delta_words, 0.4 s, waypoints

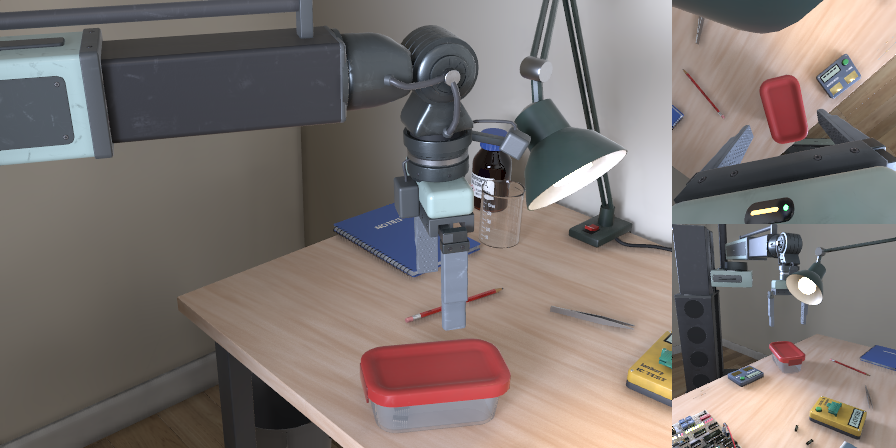R 110 480 793, 6 100 1, 13 0 -99, 110. Camera 653, -1 45 89, 100 1 0

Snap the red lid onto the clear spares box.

done
